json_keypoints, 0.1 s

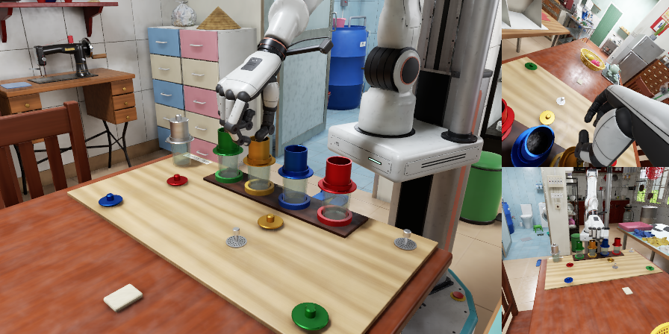R 544 105 907, 3 1 -100, 94 34 3, 7, tips 24 46 155, 25 88 157, 9 62 105, -14 57 94, -30 55 85. Camera 902 832 1189, -41 -83 -38, -90 44 -1
{"arm": {"points": [541.0, 103.6, 1027.3, 531.5, 100.0, 906.9, 557.3, 109.3, 907.8], "thumb": [24.2, 45.9, 154.9], "index": [25.0, 87.6, 156.8], "middle": [8.9, 61.7, 105.1], "ring": [-13.9, 57.4, 93.9], "little": [-30.4, 55.3, 84.9]}}

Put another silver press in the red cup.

{"arm": {"points": [549.5, 116.3, 1019.3, 541.2, 114.0, 898.8, 567.7, 121.2, 900.0], "thumb": [24.3, 46.5, 154.9], "index": [24.9, 86.8, 156.6], "middle": [9.0, 62.0, 105.0], "ring": [-14.0, 57.7, 93.7], "little": [-30.1, 55.3, 85.0]}}
